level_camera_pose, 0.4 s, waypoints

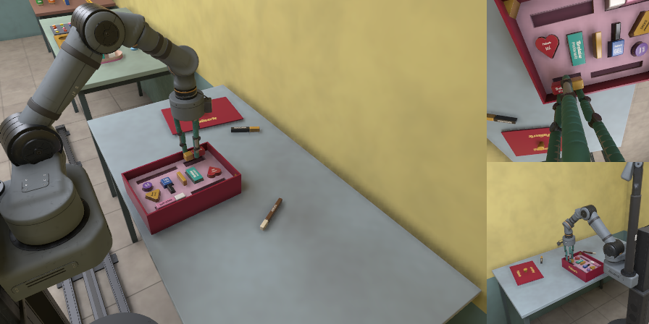R -163 660 882, 0 100 0, -44 0 -90, 35. Base. Camera 755, 0 63 78, 100 0 0
R459665471500600500456500410035 B500500500

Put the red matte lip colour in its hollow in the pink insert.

R459667471500600500457500410031
